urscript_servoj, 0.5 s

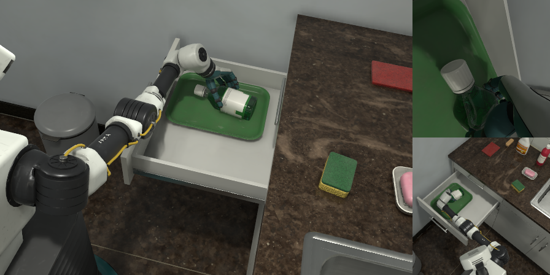R joints 81 6 25 -30 -66 -5, 738 -409 669, -30 -54 -79, 96 -15 -26, 74, tips 15 3 124, 21 94 125, 4 92 126, -12 88 122, -28 88 109. Torso joints 120. Camera -295 -517 1710, 63 9 -77, 23 -97 7
servoj([1.4099, 0.1061, 0.4331, -0.5155, -1.1448, -0.0922])
rq_move(57)
set_thumb([0.015, 0.003, 0.124])
set_index([0.021, 0.094, 0.125])
set_middle([0.004, 0.092, 0.126])
set_ring([-0.012, 0.088, 0.122])
set_little([-0.028, 0.088, 0.109])
set_torso([0.120])

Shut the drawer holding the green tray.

servoj([1.4113, 0.1067, 0.4308, -0.5139, -1.1455, -0.0921])
rq_move(0)
set_thumb([0.015, -0.013, 0.123])
set_index([0.021, 0.107, 0.124])
set_middle([0.004, 0.107, 0.126])
set_ring([-0.012, 0.106, 0.122])
set_little([-0.028, 0.104, 0.102])
